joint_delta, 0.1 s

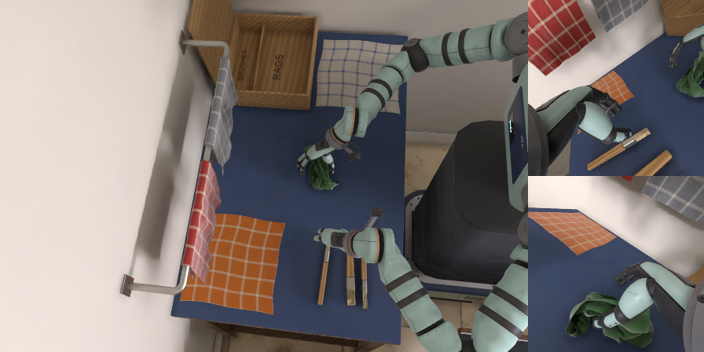R joints 54 26 -49 91 51 -76 87, 552 10 61, -3 34 -94, 100 9 0, 70, tips 12 -2 104, 18 81 105, 3 81 105. L joints 44 70 -42 120 69 -71 86, 496 217 131, 0 -26 -97, -100 0 0, 32, tips 13 -17 105, 18 -62 106, 3 -62 105. Torso joints 236. Base. Camera 519 560 1364, 13 -37 -92, -99 -12 -9

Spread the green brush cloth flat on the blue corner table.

R503512508519519481505499t500500500i500500500m500500500 L500500500500500500500499t500500500i500500500m500501500 B500500500
